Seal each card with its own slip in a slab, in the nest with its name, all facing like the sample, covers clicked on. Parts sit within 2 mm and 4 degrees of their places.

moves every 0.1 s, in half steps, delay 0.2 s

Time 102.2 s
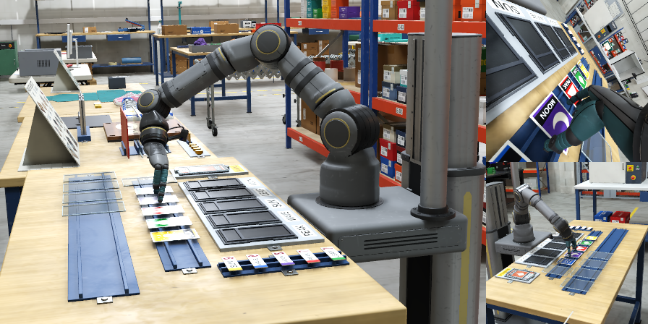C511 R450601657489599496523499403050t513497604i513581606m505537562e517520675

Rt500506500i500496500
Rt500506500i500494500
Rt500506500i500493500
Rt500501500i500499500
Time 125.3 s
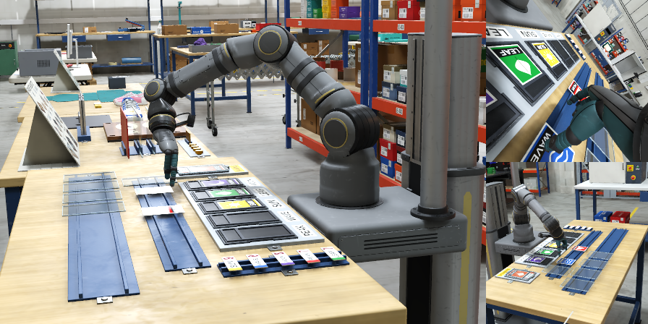C511 R453595674493600497523499403050t512497604i513582605m505537562e519520678

R470518521
R485512510
hold
hold
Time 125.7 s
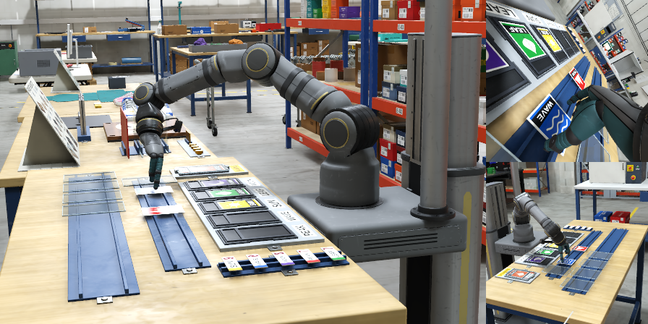C511 R445599680489599496523499403050t512497604i513582605m505537562e512530682

hold
hold
hold
R502498499
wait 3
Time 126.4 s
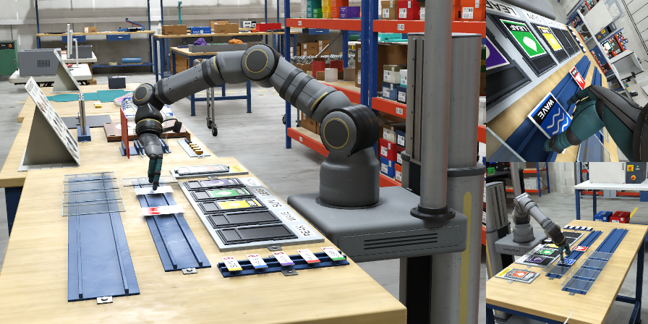C511 R444599680489599497523499403050t512497604i513582605m505537562e512531682

R499510498498502501500
R499520498
R500524500
R500520500t500503500i500497500
R500512500t500505500i500494500
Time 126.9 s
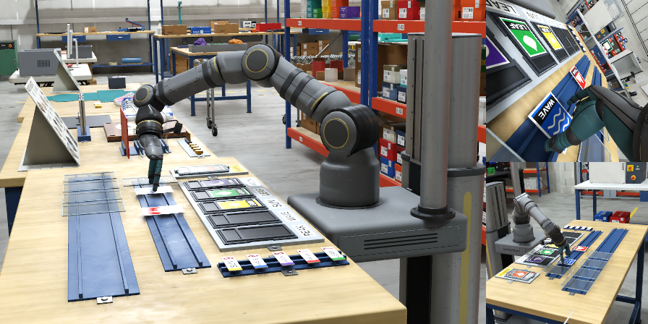C511 R444600680488599496522499403050t512497604i513582605m505537562e512531682

R500506500t500505500
Rt500505500i500495500
Rt500505500i500494500
Rt500501500i500498500
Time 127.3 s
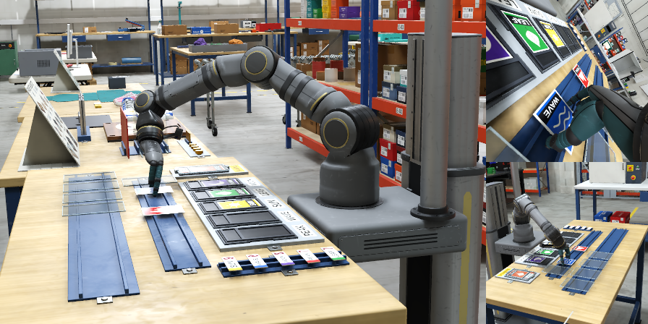C511 R444603680488599496522499403043t513501604i513577605m505537562e511532683

Rt500501500i500498500m500500499
Rm500500498
Rt500502500
hold
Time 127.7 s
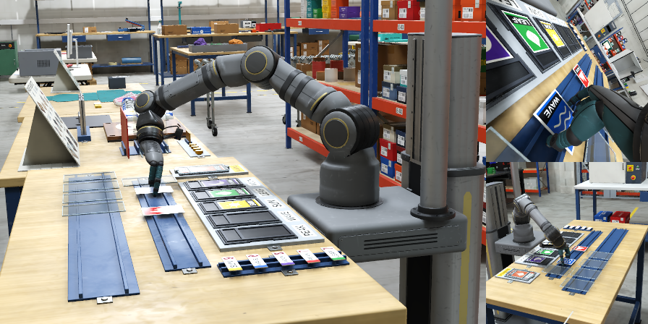C511 R444603680488599496522499403041t512502604i512575605m505537562e511532683

hold
R500494500
R502486496
R512474487502500499500
R523466472502500496500
